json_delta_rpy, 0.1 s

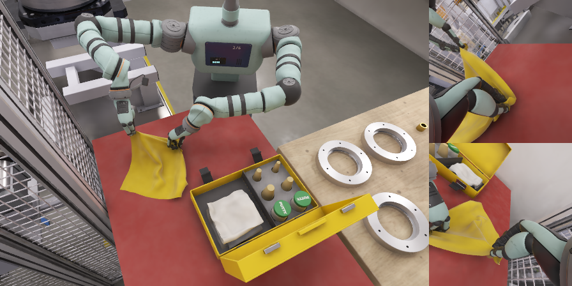R 523 -311 132, 0 0 -100, 98 17 0, 0, tips 14 32 106, 17 43 105, 7 43 106. L 487 -174 13, 0 0 -100, -34 94 0, 0, tips 11 -36 105, 19 -44 106, 4 -49 104. Base. Camera 1039 -32 792, -59 0 -81, -5 100 3

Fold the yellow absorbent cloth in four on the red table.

{}
